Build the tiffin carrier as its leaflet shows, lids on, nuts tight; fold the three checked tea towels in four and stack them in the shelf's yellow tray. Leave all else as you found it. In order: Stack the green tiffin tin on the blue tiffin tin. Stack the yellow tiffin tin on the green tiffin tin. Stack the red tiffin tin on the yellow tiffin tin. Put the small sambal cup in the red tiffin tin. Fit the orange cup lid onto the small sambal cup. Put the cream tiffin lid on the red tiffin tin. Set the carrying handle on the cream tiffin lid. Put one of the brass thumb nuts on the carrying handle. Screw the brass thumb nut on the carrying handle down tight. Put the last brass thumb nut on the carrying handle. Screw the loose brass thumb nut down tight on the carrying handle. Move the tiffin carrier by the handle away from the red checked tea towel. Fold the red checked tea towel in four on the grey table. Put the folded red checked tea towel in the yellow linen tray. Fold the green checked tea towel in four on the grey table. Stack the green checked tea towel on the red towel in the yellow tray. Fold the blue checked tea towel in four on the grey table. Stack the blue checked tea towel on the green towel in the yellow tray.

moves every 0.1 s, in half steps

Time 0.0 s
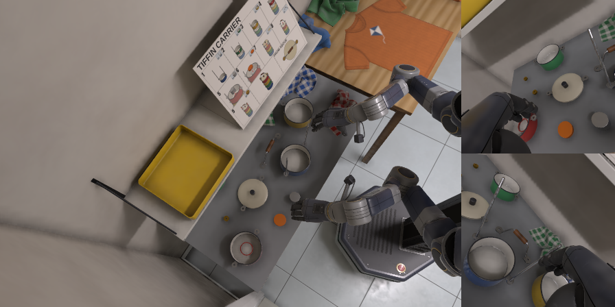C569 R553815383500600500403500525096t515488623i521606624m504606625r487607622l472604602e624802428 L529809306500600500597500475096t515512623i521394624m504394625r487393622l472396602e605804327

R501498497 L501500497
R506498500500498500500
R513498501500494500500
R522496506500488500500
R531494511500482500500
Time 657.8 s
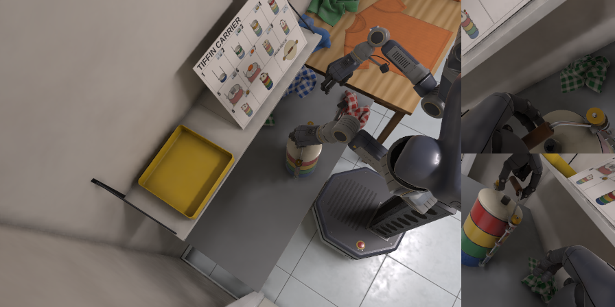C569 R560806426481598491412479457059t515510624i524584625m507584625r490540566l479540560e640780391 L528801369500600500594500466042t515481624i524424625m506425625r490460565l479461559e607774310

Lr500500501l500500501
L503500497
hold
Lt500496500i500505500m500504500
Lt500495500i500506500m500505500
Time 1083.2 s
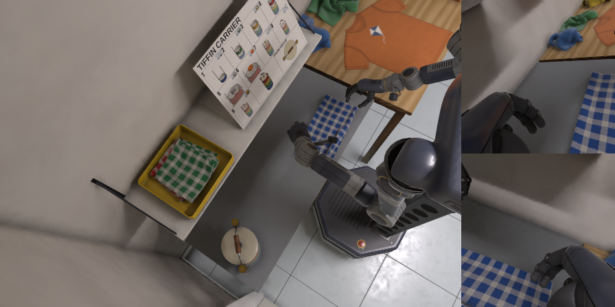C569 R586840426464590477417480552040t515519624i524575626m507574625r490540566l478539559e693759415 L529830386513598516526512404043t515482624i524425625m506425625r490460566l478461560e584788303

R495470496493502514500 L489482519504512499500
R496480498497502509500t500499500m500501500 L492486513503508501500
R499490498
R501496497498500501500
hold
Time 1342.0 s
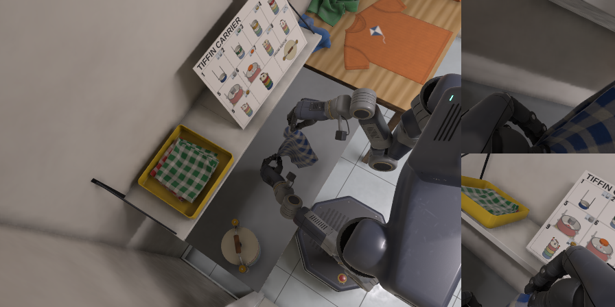C569 R517763367465594494411469533000t515543626i525553626m508553626r490543556l478542551e591791348 L500824361529553580594500465000t515463625i525449626m507446626r490460566l479461559e564790255

Lt500497499m499506499
Lt500494498m499503499
Lt501486495i497507497m500506496r500500499l500500499
Lt502478492i496509496m499509495r500500497l500500497
Lt502474490i496511495m499511494
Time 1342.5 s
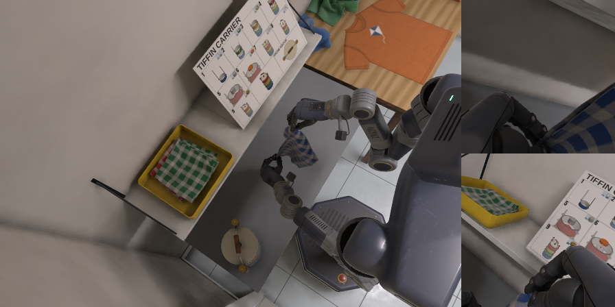C569 R517763367465594494411469533000t515543626i525553626m508553626r490543556l478542551e591791348 L500824361529553580594500465000t515463626i525449626m507448626r490460565l479461558e564790255

Lr500500497
Lr500500497l501499498
Lt502475491l501499498
Lr500500497l501499498
Lr500500497l500500498
Ll500500498
Lr499499497l500500498
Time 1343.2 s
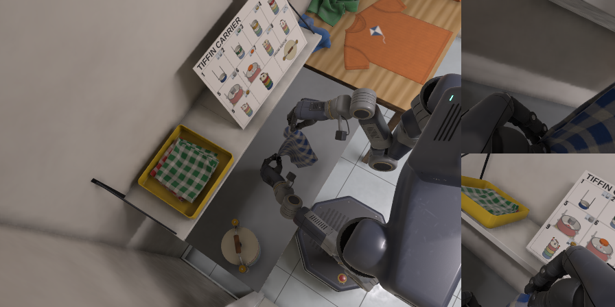C569 R517763367465594494411469533000t515543626i525553626m508553626r490543556l478542551e591791348 L500824361529553580594500465000t515462626i525448626m507448626r491460559l479460553e564790255

R507504503 L503498498498502501500
R514510510499500498500 L507496496495504503500l500499499
R522516519 L512492492493504507500r500499499l500499499
R526520526499500498500 L516490492491506508500
R529524529496500498500 L519488492491510508500r500498499
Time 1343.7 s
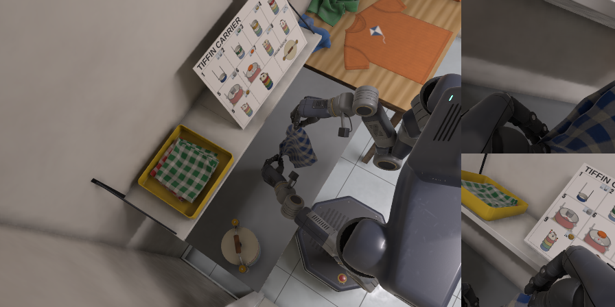C569 R521767371467594493410470533000t515543626i525553626m508553626r490543556l478542551e597792350 L502823360530558576593502462000t515462626i525448626m507448626r490459557l478458551e565789254

R528526527 L516488492489510509500
R528526527498500497500 L515488490488508508500
R530526528 L515490490490508507500
R528526527499500498500 L516490492489510509500
R529526526498500497500 L518488491489510509500
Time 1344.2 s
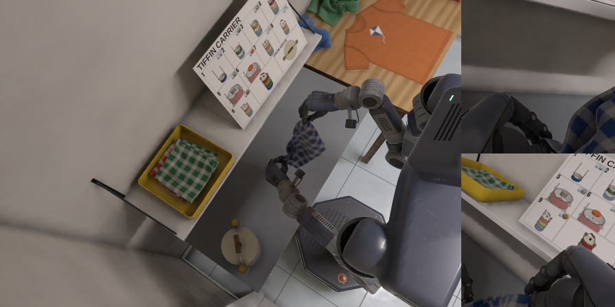C569 R528774379469595491410473533000t515543626i525553626m508553626r490543556l478542551e609793350 L506821357531567567589505454000t515462626i525448626m507448626r490457556l478458551e567789253

R530526528498500497500 L518488491491508508500
R529524526498500497500 L516490492490508507500
R531524525 L516490492488510508500
R533524524499500496500 L518488491489510509500
R533524521499500496500 L521490491489510509500
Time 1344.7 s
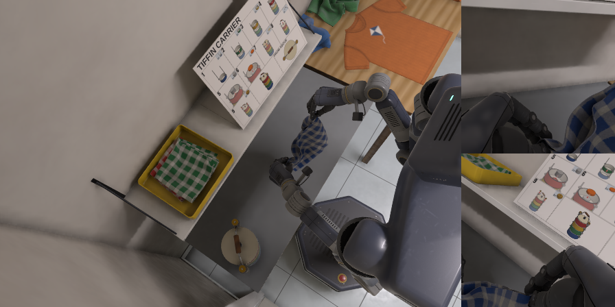C569 R537781386472595489409477534000t515543626i525553626m508553626r490543556l478542551e617792348 L511818354531576557584507446000t515462626i525448626m507448626r490457556l478458551e568788252

R535522520501500494500 L520490494490510507500
R536522522501500494500 L521488496490510507500
R535522520501500494500 L523488495490510507500
R535524520500502493500 L523488495488510508500
R537524519500500493500 L523490495489510509500
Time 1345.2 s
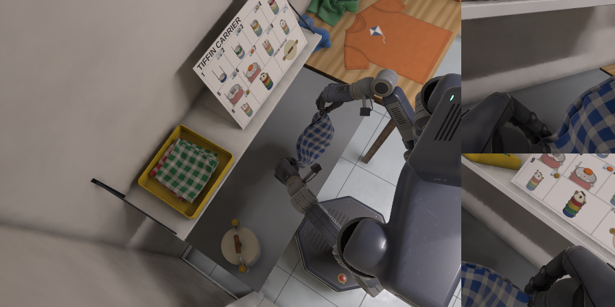C569 R546788392477597489408482534000t515543626i525553626m508553626r490543556l478542551e623790345 L516816353530584546578506438000t515462626i525448626m507448626r490457556l478458551e568788251

R537522519501500494500 L524490496491510508500
R537522519501500494500e520494494 L524490496490510507500
R535522520501500494500 L524488496490510507500
R535522520501500494500 L524490496490510507500
R537522519501502494500 L524490496490510507500
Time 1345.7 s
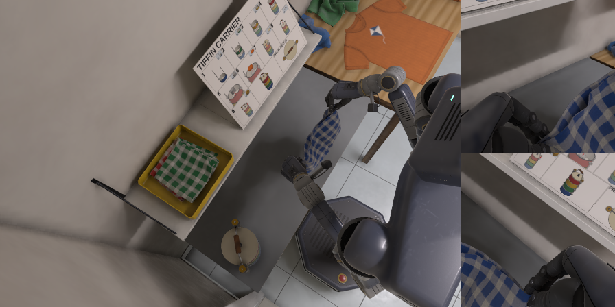C569 R556794398482598490407486534000t515543626i525553626m508553626r490543556l478542551e626789343 L522814352527590535571506430000t515462626i525448626m507448626r490457556l478458551e567788250

R535522517501502494500 L526490495490510507500
R536524515500502493500 L527490497490510507500
R535522513500502493500 L527492497491510508500
R534522511500502493500 L528492496491510508500
R535522510502500492500 L530494495492512505500
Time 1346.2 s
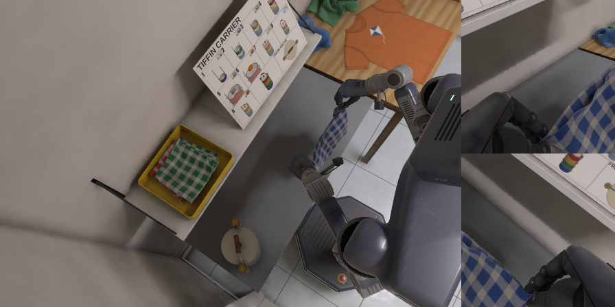C569 R566801402488599490407492535000t515543626i525553626m508553626r490543556l478542551e629788341 L529811350523594524564504423000t515462626i525449626m507448626r490457556l478458551e564789250

R537522509503502493500 L529494497492512505500
R536524507501502494500 L529496497493510507500
R535524506500502493500 L531496496494510506500
R535522506502502492500 L533496495493512504500
R532520505502502492500 L529496497493512504500
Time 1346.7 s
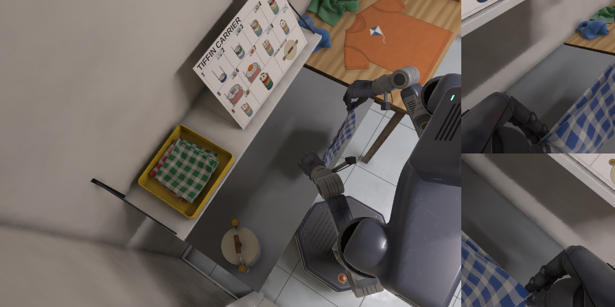C569 R576808405494599491407498537000t515543626i525553626m508554626r490543556l478542551e634786338 L538810350520597515555502417000t515462626i525448626m507448626r490457556l478458551e562789249

R527516504501502494500 L524496496493508504500
R518510502 L514498496495506503500i495513495
R510504501 L505498497
hold
hold
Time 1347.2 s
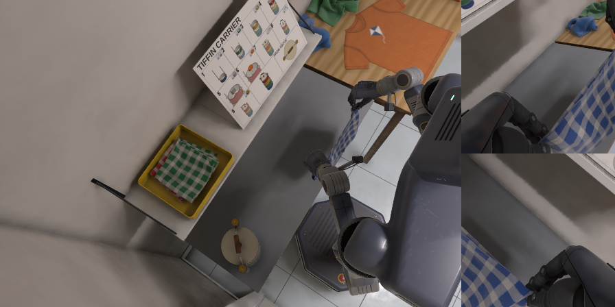C569 R580810406496600492407500538000t515543626i525553627m508554626r490543556l478542551e636784337 L541810349518598511551500414000t515462626i525447626m507448626r490457556l478458551e560790250

L498500497
hold
hold
hold
hold
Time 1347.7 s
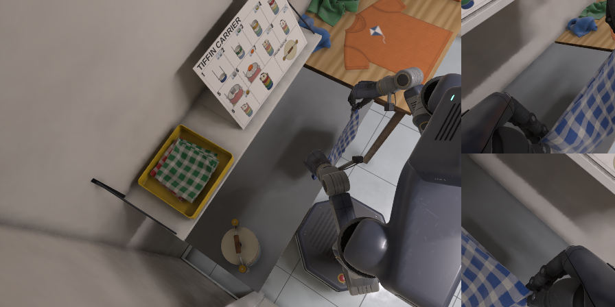C569 R580810406497600492407500538000t515543626i525553627m508554626r490543556l478542551e636784337 L541810349518598511551500414000t515462626i525447626m507448626r490457556l478458551e560790250

hold
hold
hold
hold
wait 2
R500500500
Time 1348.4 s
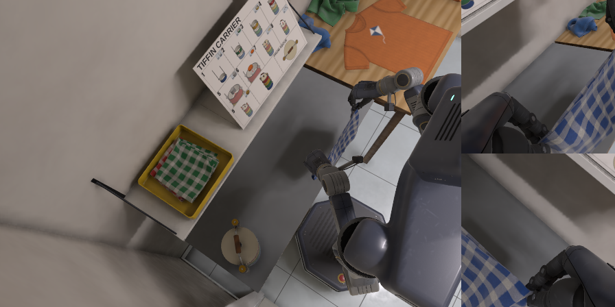C569 R580810406497600492407500538000t515543626i525553627m508554626r490543556l478542551e636784337 L541810349518598511551500414000t515462626i525447626m507448626r490457556l478458551e560790250

R500506500e502508503 L498508497e503506498
R500520500e502522503 L498522497e503522498
R502536499e500536500 L498538497e503534498
R502548499e503540498 L496548498e506538494
R500550500e503538498 L496550498e506538494
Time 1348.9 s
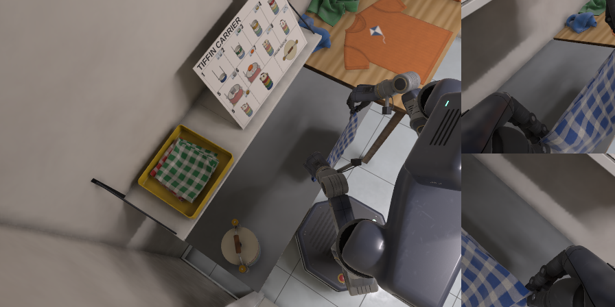C569 R580818406497600492407500538000t515543626i525553627m508554626r490543556l478542551e636791337 L542818349518598511551500414000t515462626i525447626m507448626r490457556l478458551e560796249

R500540500e500540500 L498542497e503538498
R500536500e498540501 L498538497e503538498
R500534500e498540501 L498536497e502538499
R500532500e497540502 L498534497e500540500
R500522500e494542506 L498524497e495540503
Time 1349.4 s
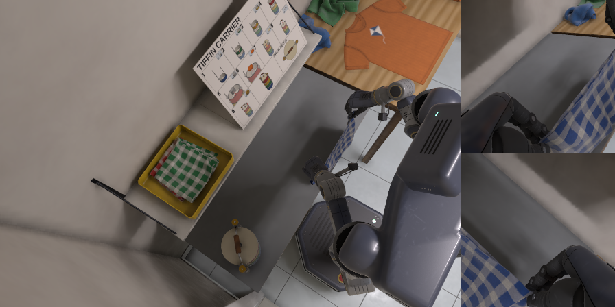C569 R580829406497600492407500538000t515543626i525553627m508554626r490543556l478542551e636801336 L542829349518598511551500414000t515462626i525447626m507448626r490457556l478458551e560807249

Le497522502
hold
hold
R502500499
hold
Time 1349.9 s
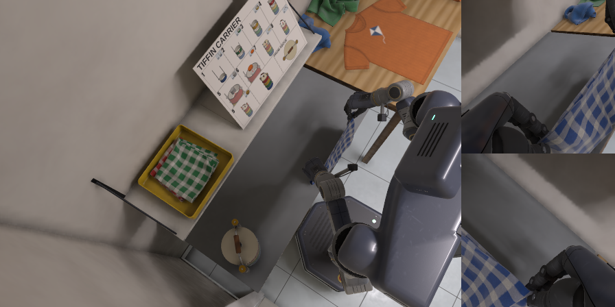C569 R580830406497600492407500538000t515543626i525553627m508554626r490543556l478542551e636804337 L542830349518598511551500414000t515462626i525447626m507448626r490457556l478458551e560810250

R500502500 L496502498
R494510502 L494508502
R488516503 L490514507
R484518505 L488518508
R484520508 L488518508
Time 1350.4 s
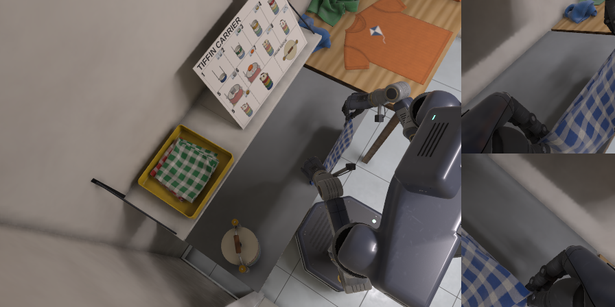C569 R578833407497600492407500538000t515543626i525553627m508554626r490543556l478542551e636804337 L540833351518598510551500414000t515462626i525448626m507448626r490457556l478458551e559810251

R481520510501500502500 L485518510503498501500
R477520513502500503500 L483518511
R477520513502500503500 L483516511502500503500
R477518513502500503500 L481516510
R479518512502500503500 L481516510
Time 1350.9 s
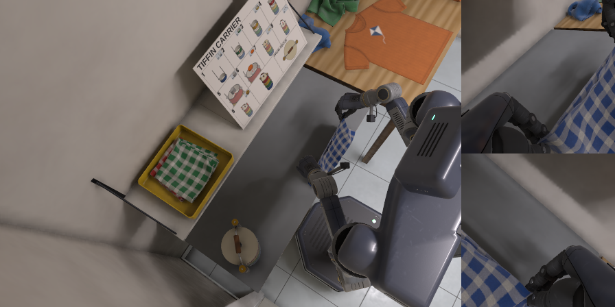C569 R572839410494600493407498538000t515543626i525553626m508554626r490543556l478542551e632806340 L536838354516598512551502414000t515462626i525448626m507448626r490457556l478458551e558810252

R477518513503500505500 L481518510503500501500
R480520513 L482518512504500502500
R480520513501500504500 L483516511502500503500
R480518513 L482514509
R479516512502500503500 L482516509501500502500
